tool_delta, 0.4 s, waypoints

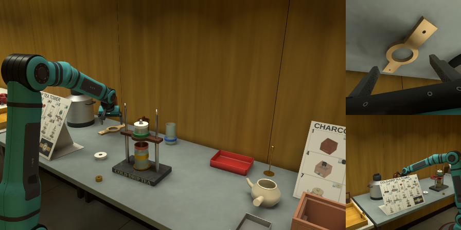R -355 549 1492, -2 88 48, -100 0 -5, 104. Base. Camera 610, 0 32 95, 100 -1 0

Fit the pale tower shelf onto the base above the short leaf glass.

R500497550500500500500 B500500500
